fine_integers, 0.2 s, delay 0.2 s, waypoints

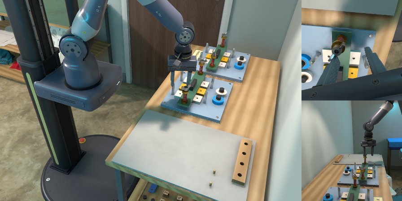R 452 132 908, 0 0 -100, -93 -36 0, 53. Base. Camera 698 -754 1531, -31 72 -62, 92 40 1
45188,13184,90763,25873,-17784,52,5334,0,0,0

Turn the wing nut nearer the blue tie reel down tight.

46929,8425,90740,27718,-14843,90,5371,2,5,0
